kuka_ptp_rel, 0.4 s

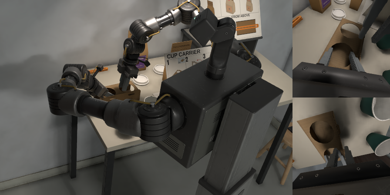R joints 104 15 -116 97 -54 13 100, 531 -71 110, -1 22 -98, -96 28 7, 22. L joints 75 17 -91 73 -42 18 -129, 589 -32 57, -4 -75 -66, -100 8 -4, 53. Torso joints 689. Base. Camera -492 1005 1191, 50 -62 -60, -71 -70 12

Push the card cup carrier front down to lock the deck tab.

R: PTP_REL {A1 9.15, A2 0.24, A3 -2.83, A4 -3.71, A5 -7.33, A6 10.29, A7 -9.40}
R: GRIP(81.7)
L: PTP_REL {A1 -0.29, A2 0.08, A3 0.16, A4 -0.06, A5 0.37, A6 0.11, A7 -0.13}
L: GRIP(36.2)
